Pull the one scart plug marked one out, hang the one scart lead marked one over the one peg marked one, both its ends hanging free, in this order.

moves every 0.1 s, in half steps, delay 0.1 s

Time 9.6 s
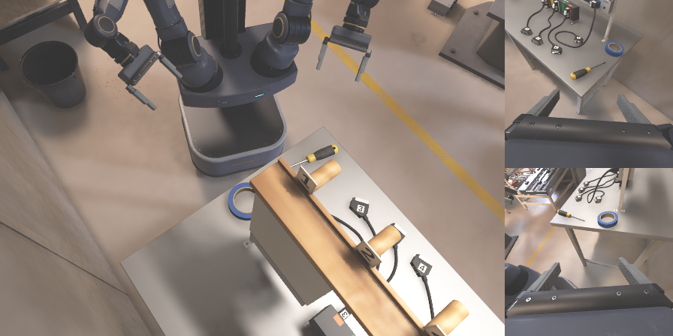C566 R456755419569562462448507415110e429717518 L579755439475564427404494527110e568718555

hold
B503498495
B512494483
B523488467
R499502494 B533481452
B540476441
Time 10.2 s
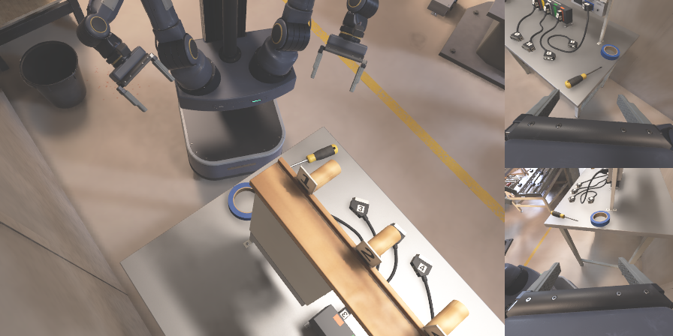C566 R450755417567562459443507418110e428717516 L574755430472563428405494532110e568718547

B544474434
B546473430
B544474434
B540476440
B532482452
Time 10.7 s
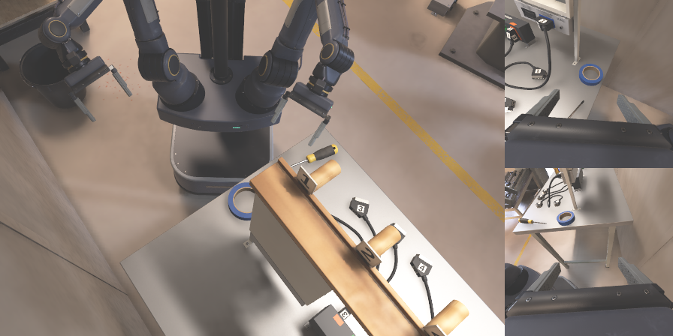C566 R416755404554562443424507436110e422717508 L539755385454564438417494555110e565718504

B523487465
B511494483
hold
hold
hold
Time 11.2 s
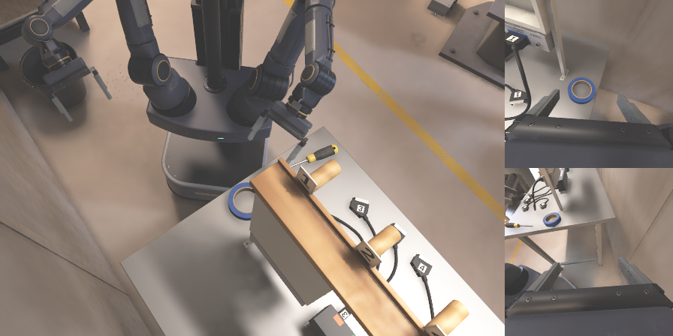C566 R405755404549562438419507442110e419717505 L526755374449564442422494562110e561718486

hold
hold
hold
R500498500 L500498500
R500492500e500492500 L500492500e500492500
R500482500e500480500 L500482500e500480500
